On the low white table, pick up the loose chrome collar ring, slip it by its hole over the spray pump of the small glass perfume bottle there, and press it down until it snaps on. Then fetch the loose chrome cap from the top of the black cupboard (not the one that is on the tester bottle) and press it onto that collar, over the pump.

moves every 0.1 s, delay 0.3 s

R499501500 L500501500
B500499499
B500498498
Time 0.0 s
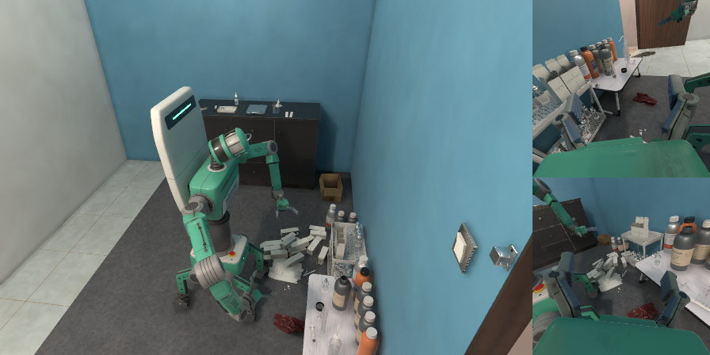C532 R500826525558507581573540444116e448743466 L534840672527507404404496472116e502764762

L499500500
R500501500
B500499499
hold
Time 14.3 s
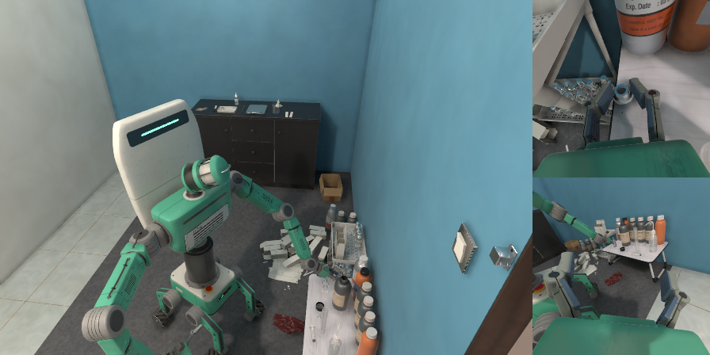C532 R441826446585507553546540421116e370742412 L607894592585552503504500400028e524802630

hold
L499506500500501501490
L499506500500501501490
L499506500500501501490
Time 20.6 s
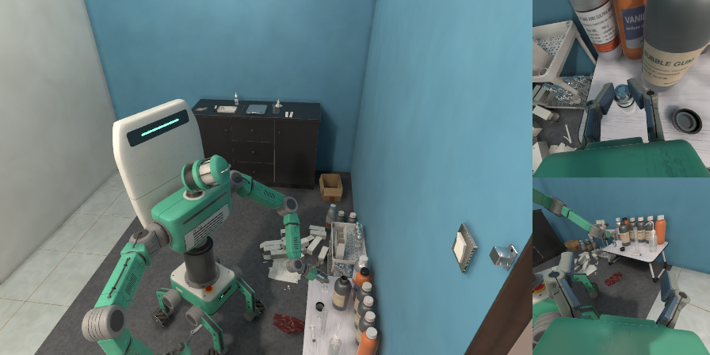C532 R441826446585507553546540421116e370742412 L585872568585552503504500400022e530794634

L500498501
hold
L500500500
hold
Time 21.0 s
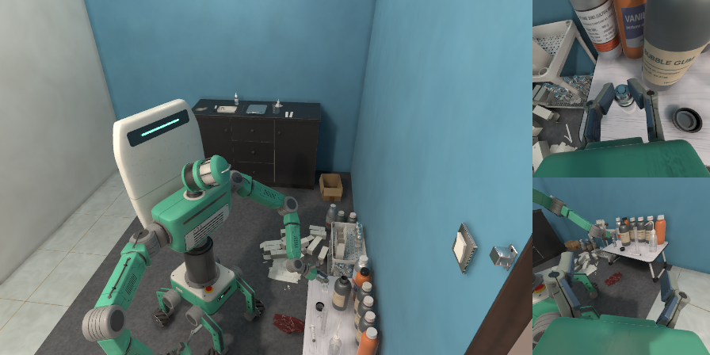C532 R441826446585507553546540421116e370742412 L585871568585553503504500400022e530793634

hold
hold
hold
hold
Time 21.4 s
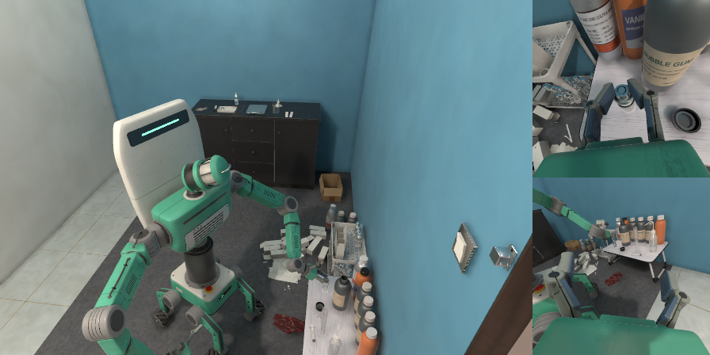C532 R441826446585507553546540421116e370742412 L585871568585553503504500400022e530793634

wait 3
L500503501
L499505501
L499506501
L500505500
hold
hold
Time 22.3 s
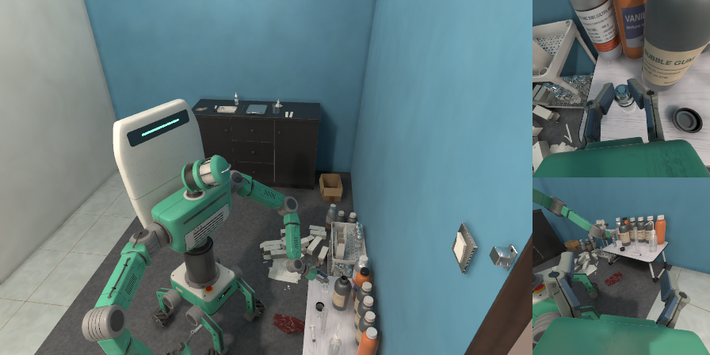C532 R441826446585507553546540421116e370742412 L585872568585553503504500400022e530793634

hold
L499504501
L499508501
L498511500
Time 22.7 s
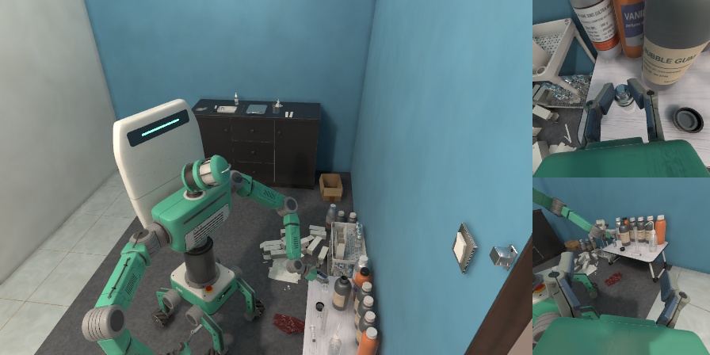C532 R441826446585507553546540421116e370742412 L585873568585553503504500400022e529794633

L498512500
L497516501
L496519501
L496521501
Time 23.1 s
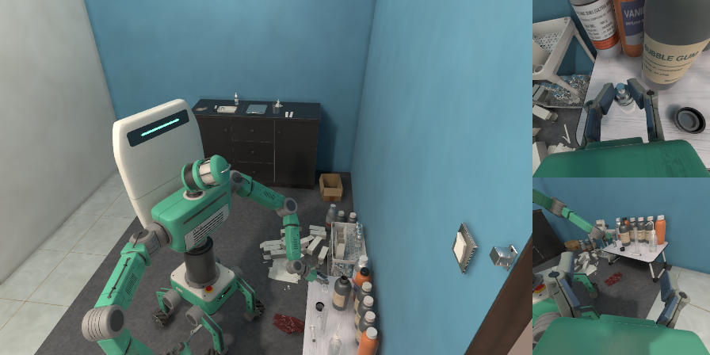C532 R441826446585507553546540421116e370742412 L585874568585552503504500400022e529795633

L495523501
hold
L495522502
L496517502
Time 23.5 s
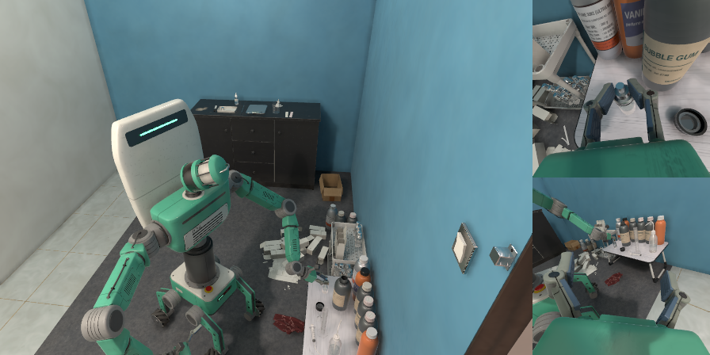C532 R440826446585507553546540421116e371742412 L585875568587550504505500400022e528796631

L497511502
L499506501e501499506
L500501501
L499498501
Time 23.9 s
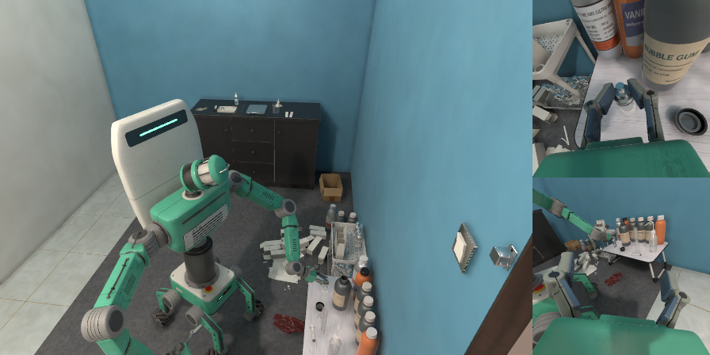C532 R441826446585507553546540421116e371743412 L585875568587550504505500400022e528796631

L500495501
hold
hold
hold
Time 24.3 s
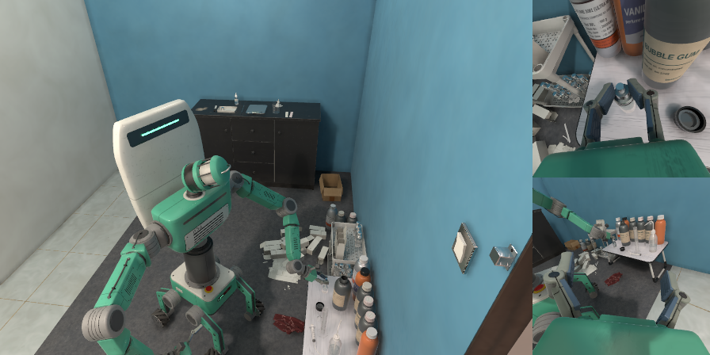C532 R441826446585507553546540421116e370742412 L584874568585553503504500400022e529795633

hold
hold
hold
hold
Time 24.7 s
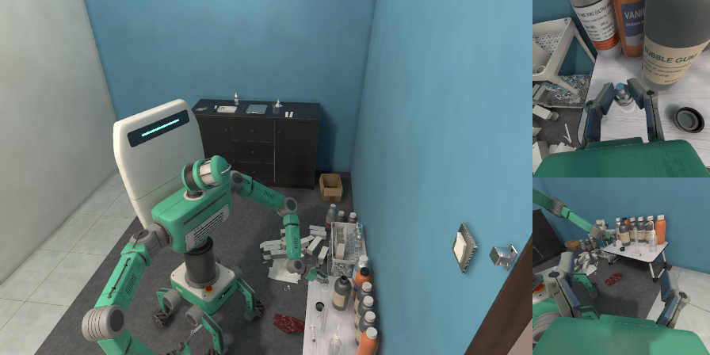C532 R441826446585507553546540421116e370742412 L585873568585553503504500400022e529795634

hold
hold
L500504501
L500507501500500500519
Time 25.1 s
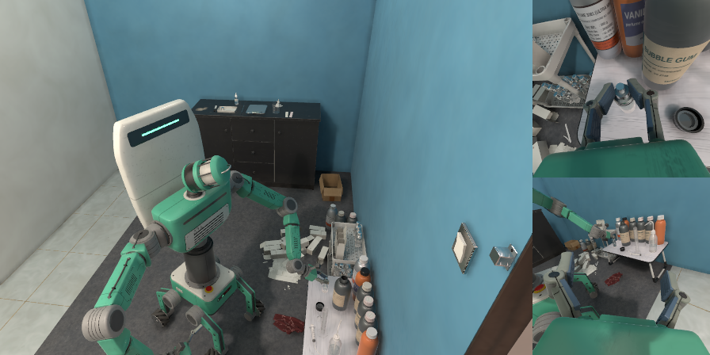C532 R441826446585507553546540421116e370742412 L585873568585553503504500400022e529795634

hold
hold
L499503500
L498501500
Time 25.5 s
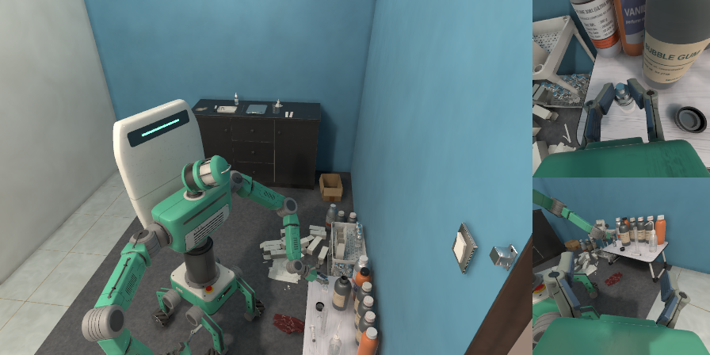C532 R441826446585507553546540421116e370742412 L585874568585553503504500400023e529795633

L493493500
L488483500500501500500
L482469500499502500500
L479460500500502500500
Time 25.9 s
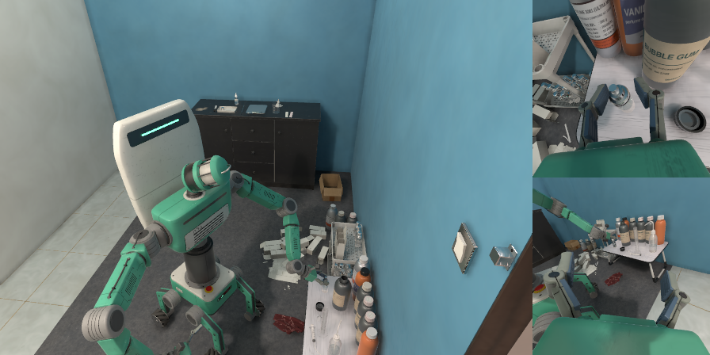C532 R441826446585507553546540421116e370743412 L584874568585553503504500400041e529795633

L480452500500502500500
L484447500500502500500
L487445501500502500500e507478518
L489445502500502500500
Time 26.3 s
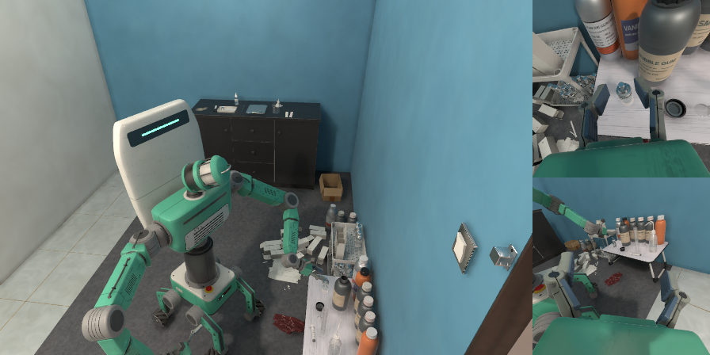C532 R441826446585507553546540421116e370743412 L577860568585553501501500400041e531790639

L493445505500502499500
L499444508500502499500
L507445511500502500500
L514447515500502500500
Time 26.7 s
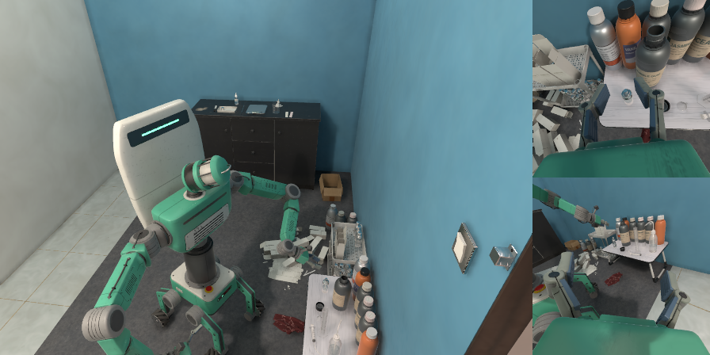C532 R441826446585507553546540421116e370743412 L571838568585553498498500400041e534781647

L519450518500502500500
L522452520500502500503
L525454521500502500500e492475528
L527455523500502500500e490476528
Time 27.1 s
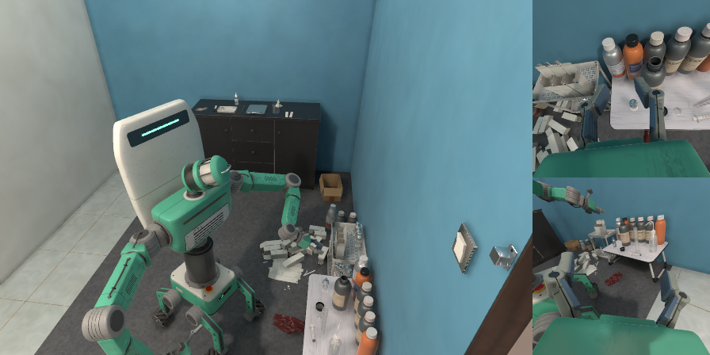C532 R441826446585507553546540421116e370743412 L574815573585553495495500400041e535769656

L528456523500502500500e489479527
L528455522500502499500
L527455522500502499500
L527455523500502500500
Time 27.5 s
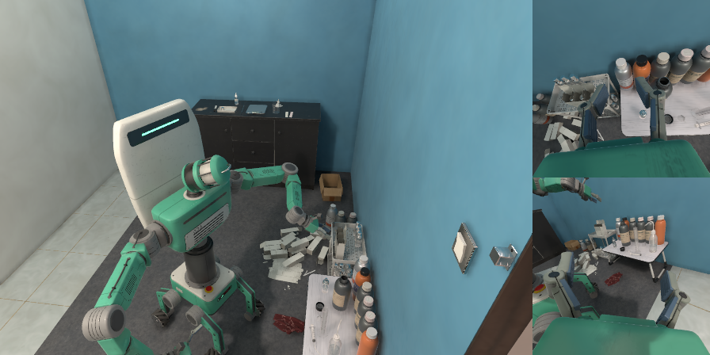C532 R441826446585507553546540421116e370742412 L585796582584553493492500400044e532757668

L527456523500503500500
L527456522
L527455522499502500500
L527455522499502500500
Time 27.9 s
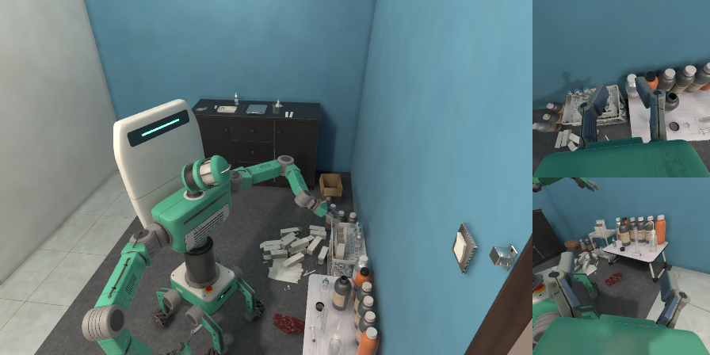C532 R441826446585507553546540421116e370743412 L596777591584553490489500401044e528749677

L527455523500503499500
L527456523500503499503
L526455523500502500500
L526456522500502500500
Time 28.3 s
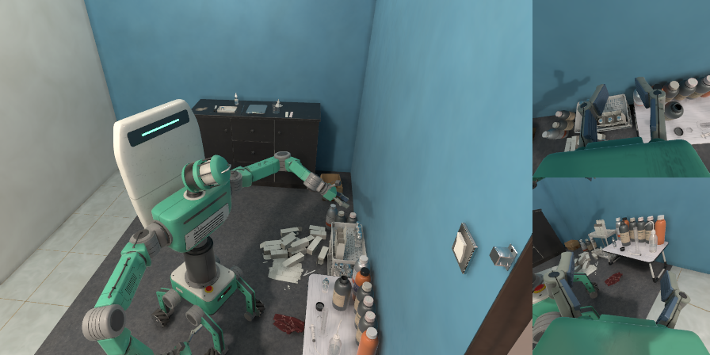C532 R441826446585507553546540421116e370743412 L608758600584553487485499401044e524744682

L525458520
L522462519500502499500e508496490
L517470514e508495489
L512480511e506497492
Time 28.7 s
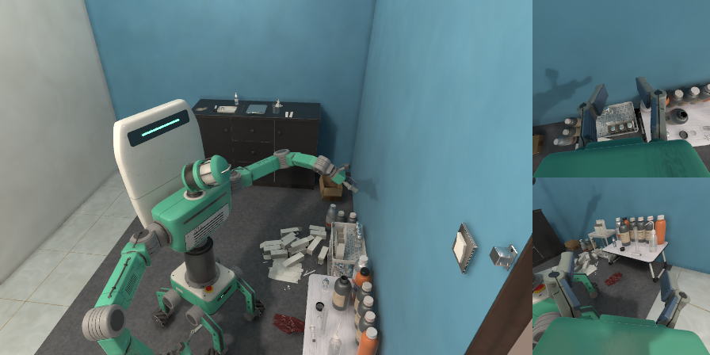C532 R441826446585507553546540421116e370743412 L619740610583554484482500402047e524740681

L505489505e504496494
L501497502
hold
hold
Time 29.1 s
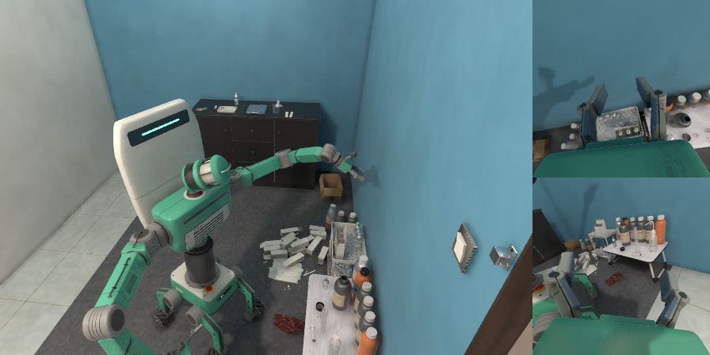C532 R441826446585507553546540421116e370742412 L626728615583553483480500402047e527738678

hold
hold
L498500500
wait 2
L499499500
hold
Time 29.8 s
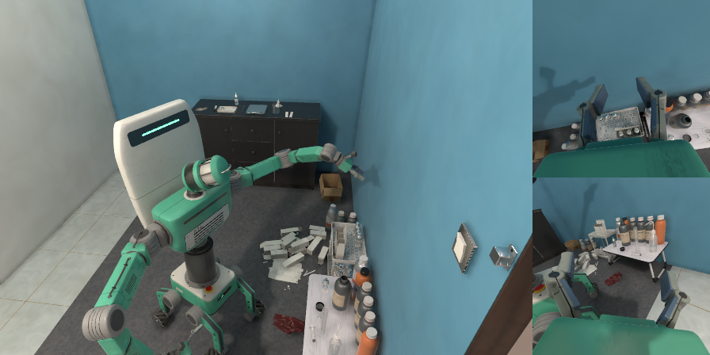C532 R441826446585507553546540421116e370743412 L626728615583553483480500402047e527738678

hold
B499501500
B497503502
B493506504
B489510507
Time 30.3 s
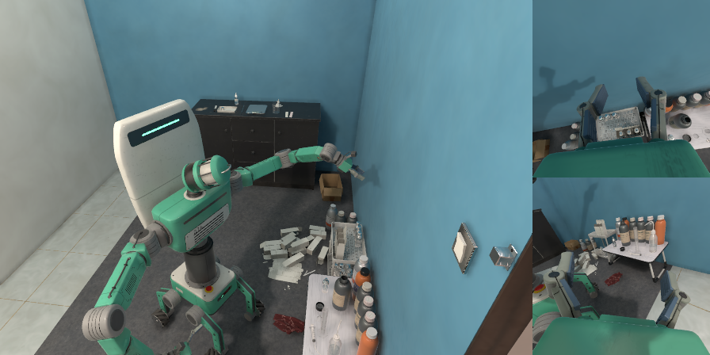C532 R441826446585507553546540421116e370743412 L626728615583553483480500402047e527738678

B485513509
B481517511
B477520513
B474523516
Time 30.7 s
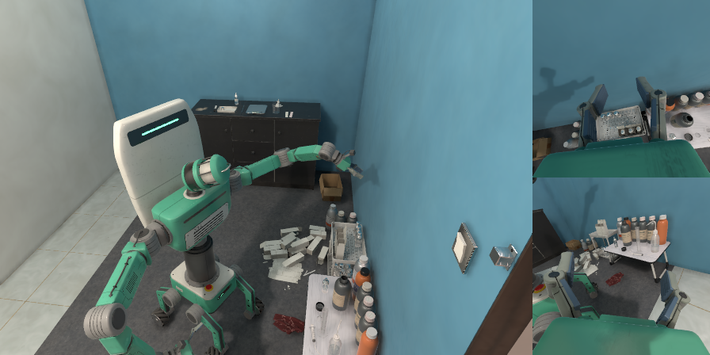C532 R441827450584507554547540421116e371743415 L624727620583553484481500402047e525738682

B471525518
B467528520
L499501501 B464531522
B460534524
